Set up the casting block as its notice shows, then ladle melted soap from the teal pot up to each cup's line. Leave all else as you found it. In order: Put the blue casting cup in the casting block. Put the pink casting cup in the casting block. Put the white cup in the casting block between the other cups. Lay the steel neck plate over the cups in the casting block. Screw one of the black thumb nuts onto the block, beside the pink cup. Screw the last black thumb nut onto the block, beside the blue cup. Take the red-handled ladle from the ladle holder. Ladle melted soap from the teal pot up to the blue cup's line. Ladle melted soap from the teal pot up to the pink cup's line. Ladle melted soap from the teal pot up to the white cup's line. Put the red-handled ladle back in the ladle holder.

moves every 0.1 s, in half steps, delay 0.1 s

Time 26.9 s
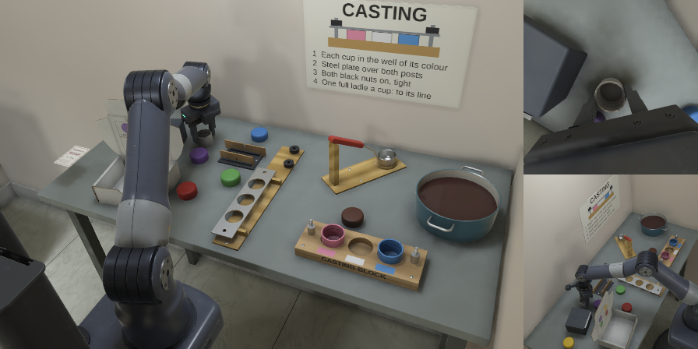C539 R432703548491599512579500561048e428614462

hold
hold
R500498498500500500497
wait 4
R501478496500500500496
R506458489500500500509
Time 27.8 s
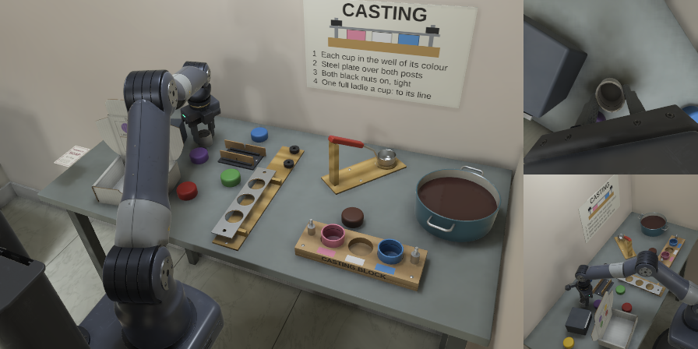C539 R432703548491599511579500561045e428614462

R524442470502502500500
R541442447500504500500
R554450431500504500500
R562466422500504500509
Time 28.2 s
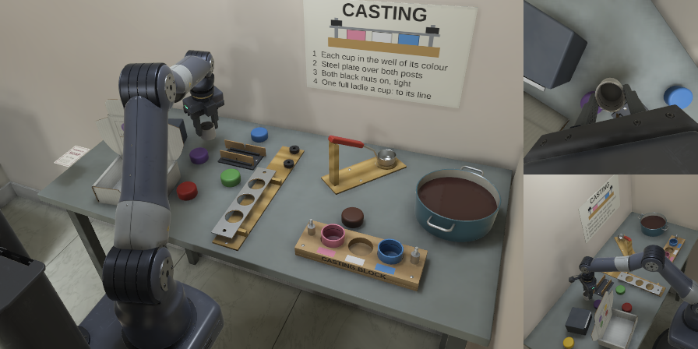C539 R439691540491599512580500559047e429607455

R567478415500504500500
R567486415498506500500
R569492416498508500500
R567496415498508500500
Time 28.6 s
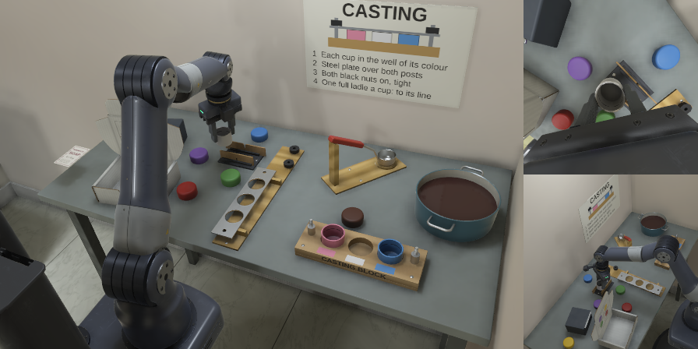C539 R455687520492599512583500556047e435595439

R567498415500506500500
R567498415500506500500
R567498415498508500500
R568498413498510500500
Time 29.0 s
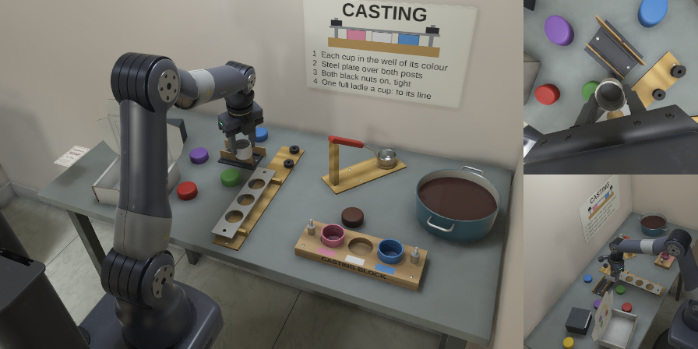C539 R468687504492599513586500552047e437591430

R570498414498510500500
R567498417500508500500
R567498417500508500500
R567498415498510500500
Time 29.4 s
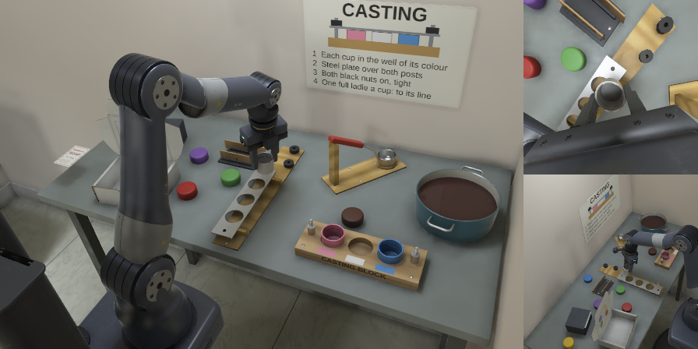C539 R484687484492599513589501545047e440588418

R567498415498510500500
R567498417498508498500
R567498415498508498500
R567498415498508500500
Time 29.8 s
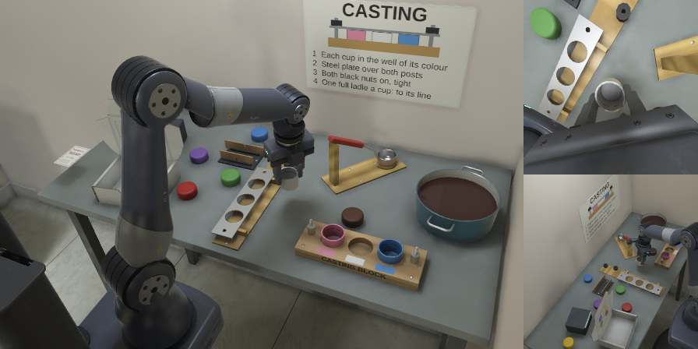C539 R499686465494599513592501539047e444587412

R570498414500508500500
R569498416500506500500
R567498417498506500500
R565498417498506500500
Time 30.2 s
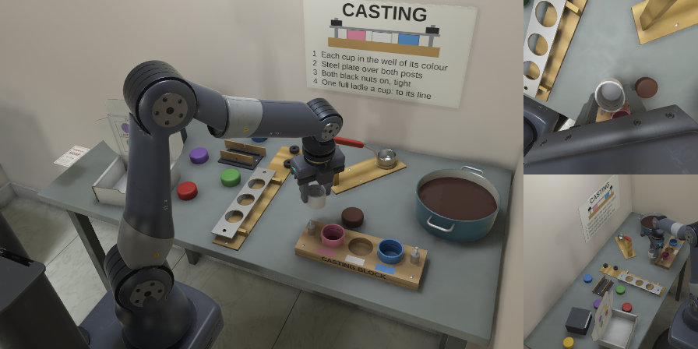C539 R512686449494599514594501535047e448588408

R565500417498506500500
R567500419
R561502426498504498500
R549506438
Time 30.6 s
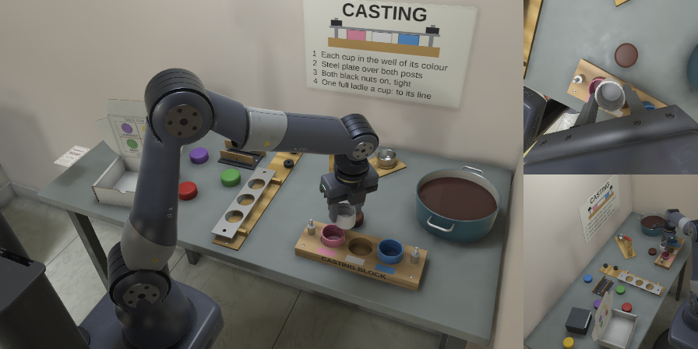C539 R526686431494599513595502531047e455590404

R530510459
R517512477500500500500
R508510491
R503508496
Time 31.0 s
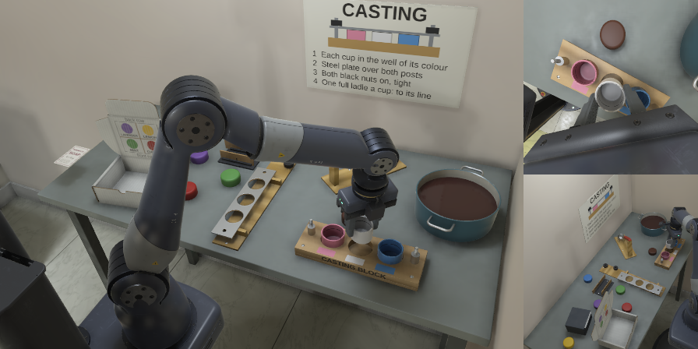C539 R533689423494599513595501530047e461592401

hold
hold
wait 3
R497500504
hold
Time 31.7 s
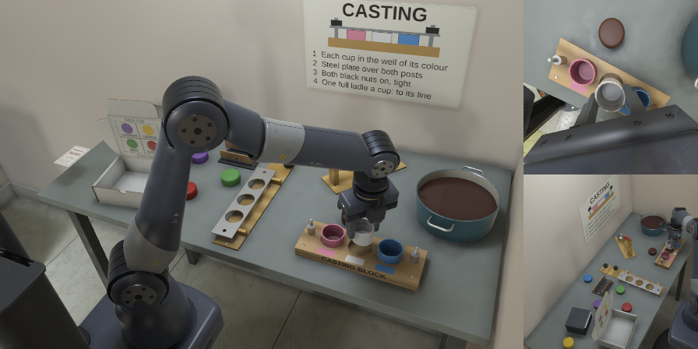C539 R533690423494599513595501530047e461592401

hold
hold
R498516502
R495534505502502498500
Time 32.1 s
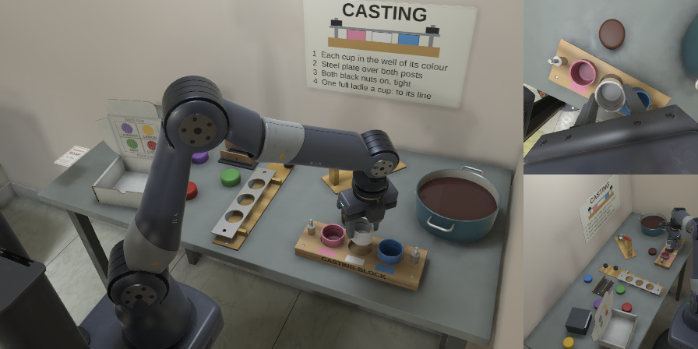C539 R533690424495599513595501530047e462593402

R497540506
R498538502
R498530500
R498522500500500500509
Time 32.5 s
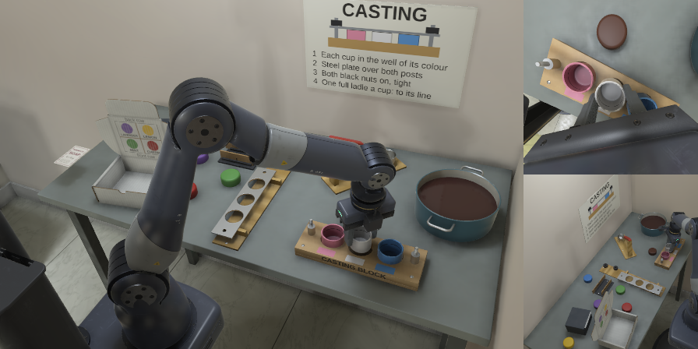C539 R532698424495599514596500530048e464594402

R499522504
R499518504
hold
hold
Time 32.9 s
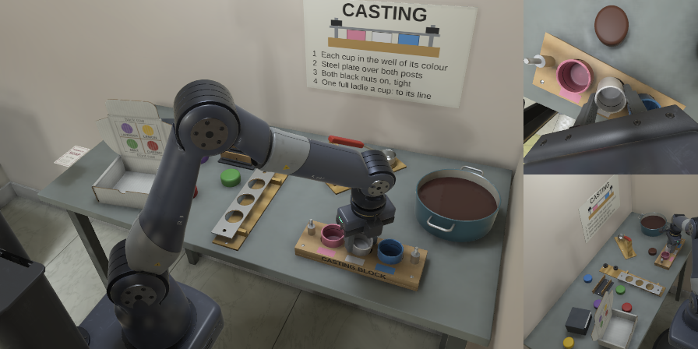C539 R532701423495599514595500530048e466595402

hold
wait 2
R497488507
R497470507
R498464502
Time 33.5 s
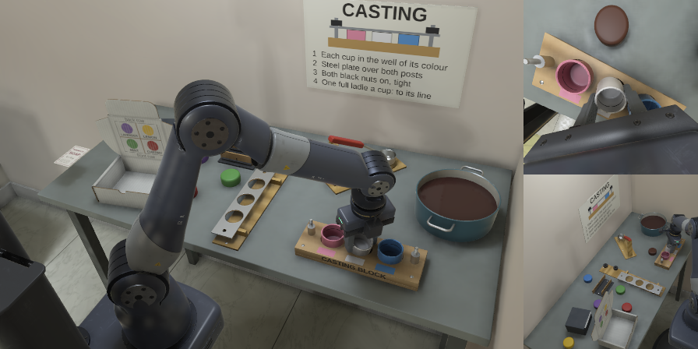C539 R532700424495599514596500530048e465595402

R500470498
R500480500
R500488500
hold
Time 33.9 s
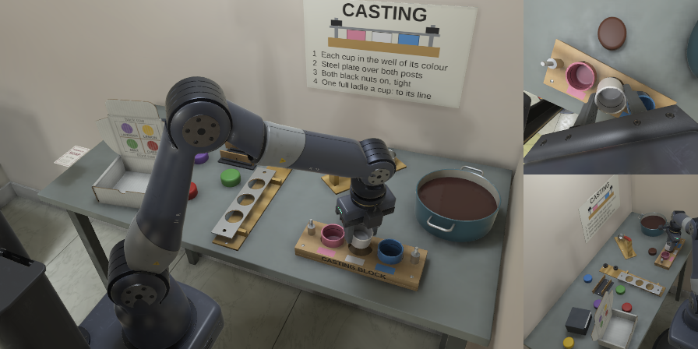C539 R532694424495599514596500530048e462593402

hold
hold
hold
R498506498491500496500
R500512498479498494500
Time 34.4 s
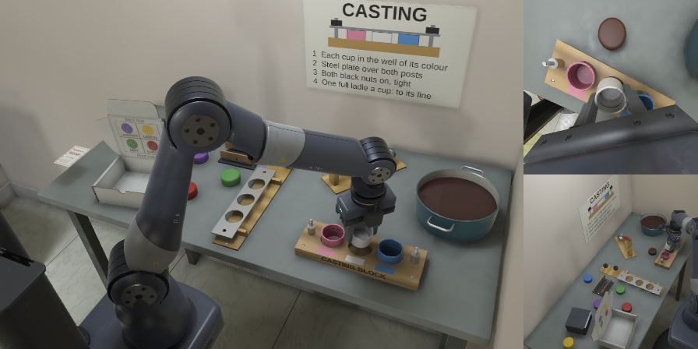C539 R532694424496599512596500529048e462593402

R500514498471498492500
R501516496471500490500
R498520498481500494500
R498524500
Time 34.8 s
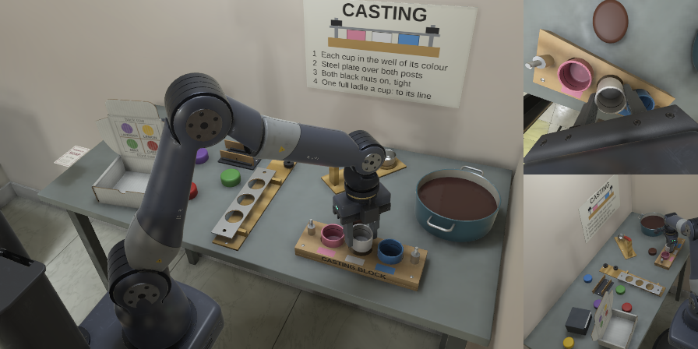C539 R532697424501600494595501530048e462593406

R500524500
R500520500
R500514500
R500508500500500498500
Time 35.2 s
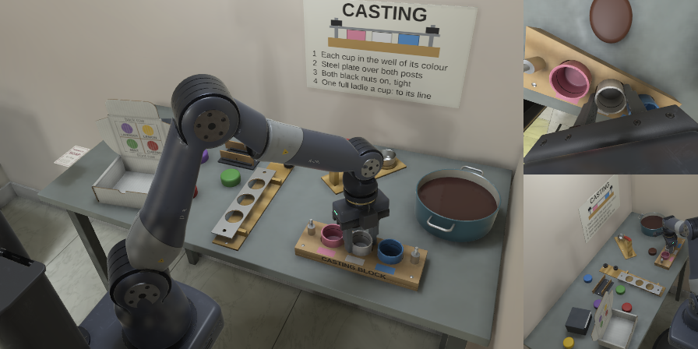C539 R532702424501600492595501530048e464595407

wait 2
R498490500
R498474500
R498466500
R500470500
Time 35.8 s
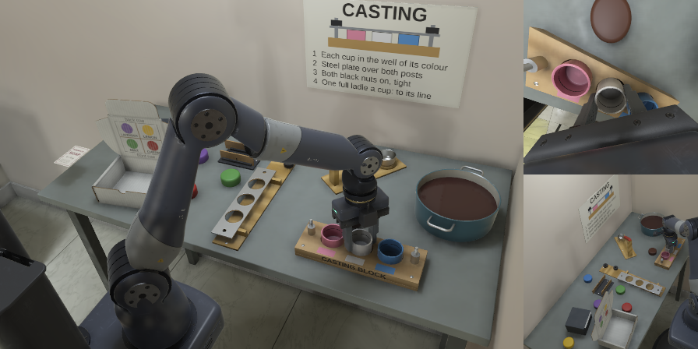C539 R532698424502600492595500530048e462594407

R500480500
R500488498
hold
R498498500
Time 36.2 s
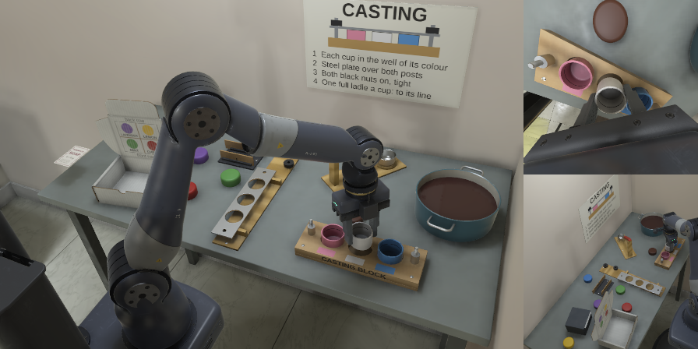C539 R532695423502600492595500530048e461593406

hold
hold
hold
R500512500
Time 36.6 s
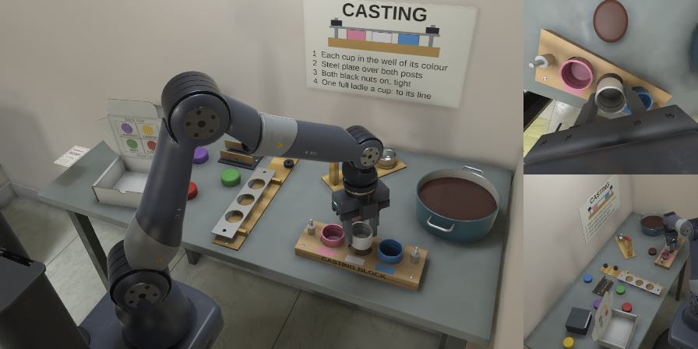C539 R532695424502600492595500530048e461593406

R498522500
R498528500
R500524500
R500520500
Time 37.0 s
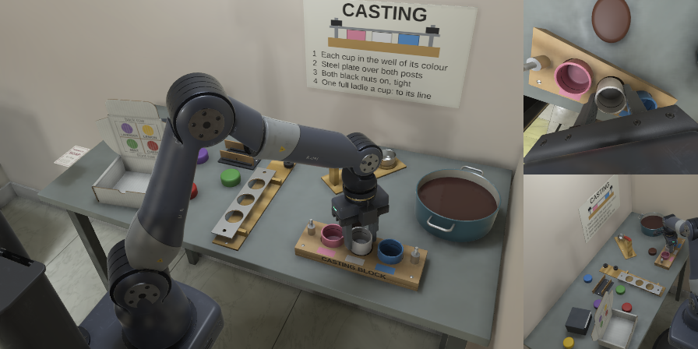C539 R532700424502600492595501530048e463594407

R500514500
R500508500
R498508500
hold
hold
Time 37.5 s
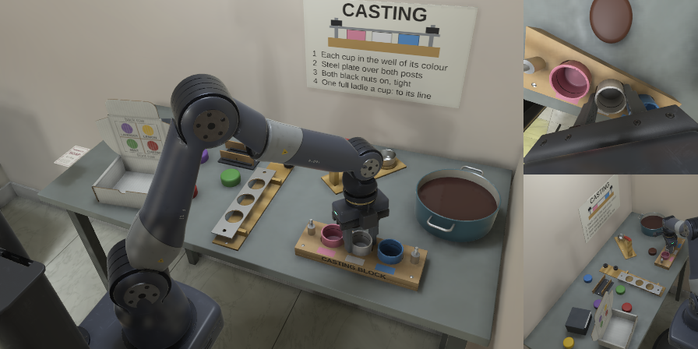C539 R532702424501600492595501530048e464595407

R498490500
R498474500
R498466500
R498470500
R500480500
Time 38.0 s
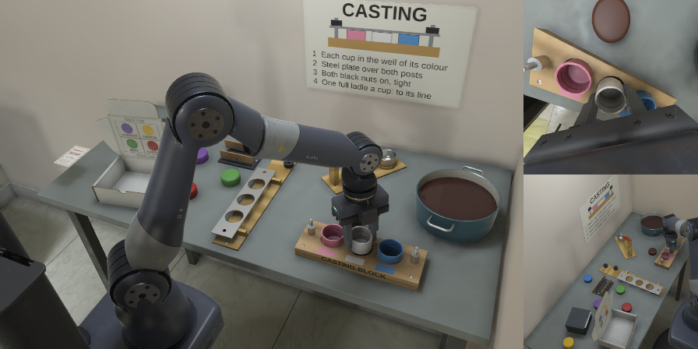C539 R532698424502600492595500530048e462594407

R500488500
hold
hold
hold
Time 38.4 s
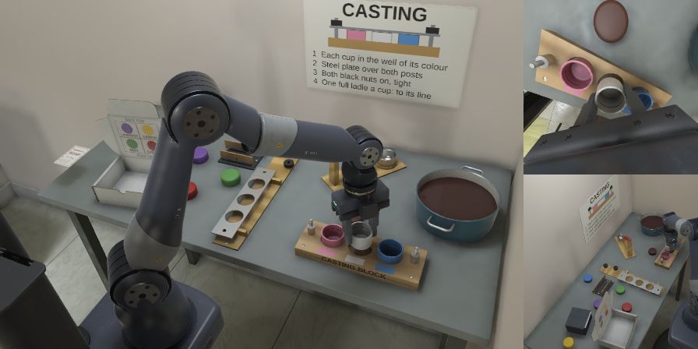C539 R532695424502600492595500530048e461593406

R500510500
R500520500
R498524500
R500522500
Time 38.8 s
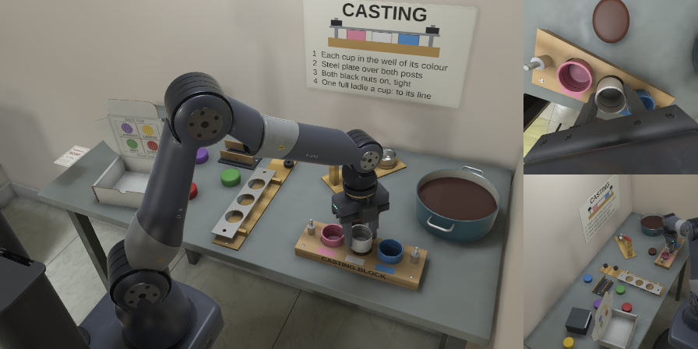C539 R532698424502600492595501530048e462594407

R500518500
R500514500
R498508500
R498504500
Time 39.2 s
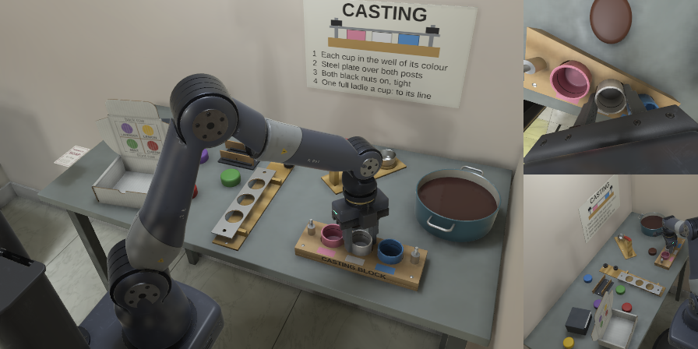C539 R532702424502600492595501530048e464595407

hold
hold
R498502500500500500518
hold
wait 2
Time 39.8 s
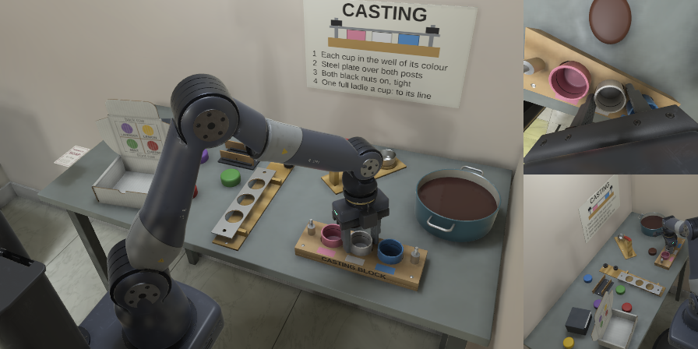C539 R533702424502600493595500530065e464595407

hold
hold
R496484499
R494464501500502502500
R486448510502504500500
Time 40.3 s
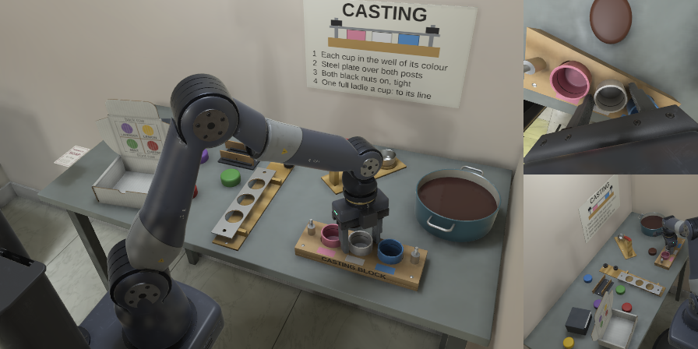C539 R532701424502600492595501530066e464595407

R472444519502506500516
R446452534502512500500
R427468549502520500500
R415482559502526500500
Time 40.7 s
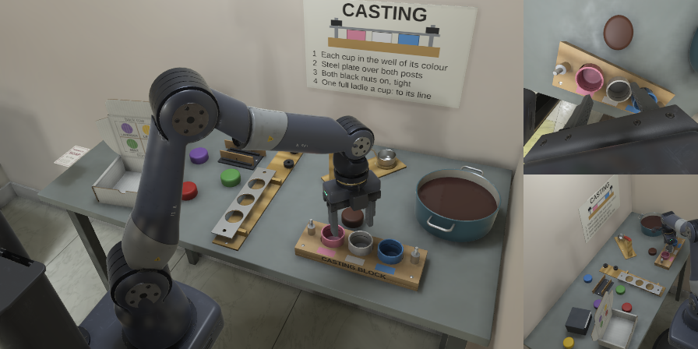C539 R526690428501600493597501525076e455590406

R413492561504528501500
R413500563504532501500
R413504563504534501500
R415504561506534501500
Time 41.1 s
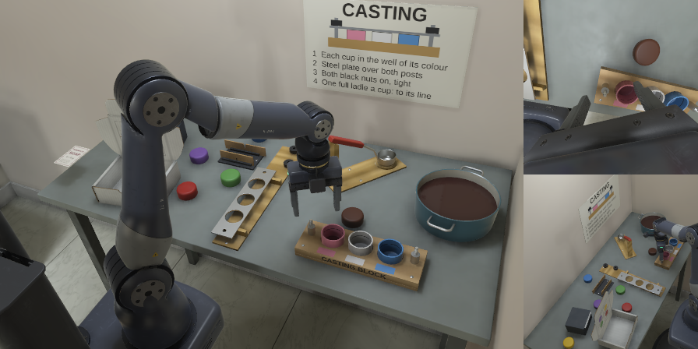C539 R507687441500600495600500504082e444586407

R413504561506534501500
R415504561504534501500
R415504561504532501500
R415506561504528501500
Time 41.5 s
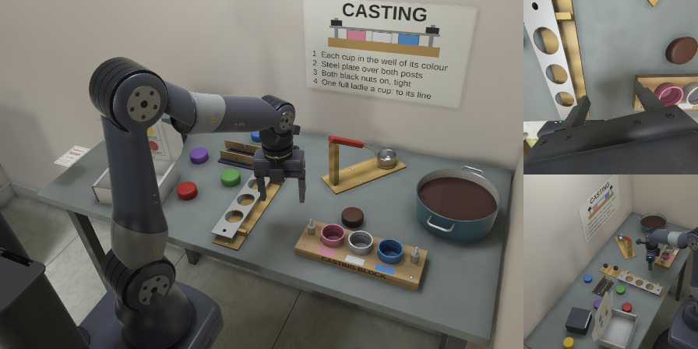C539 R489688455500600498598500478082e435584408

R417510561504524501500
R427518551504518501500
R443522540502514500500
R466522526502508500500
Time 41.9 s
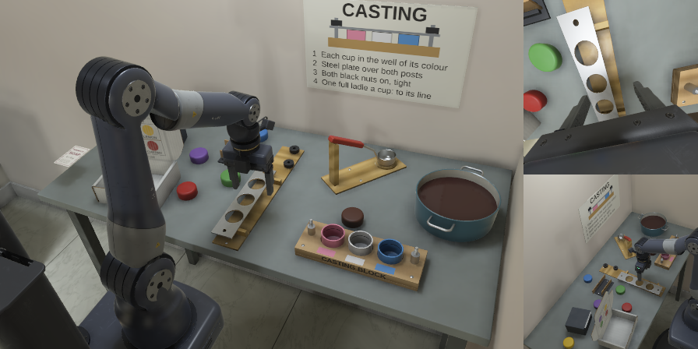C539 R470691468500600500592500460082e431584411

R483520513
R495514503
R500508502
R500504500
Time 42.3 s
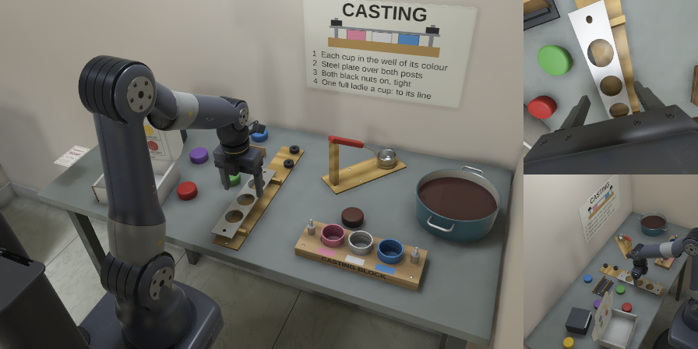C539 R466695471500600500591500458082e431585413

hold
hold
hold
R500498498500502500500
R500502498
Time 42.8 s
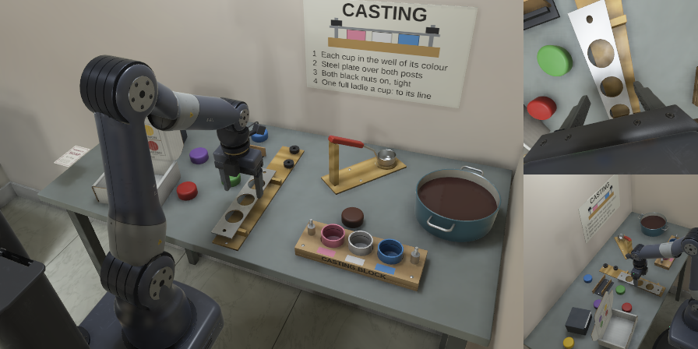C539 R466696471500600500591500458082e431585413

R502518498500500500500
R504534499
R504534499
R502526500
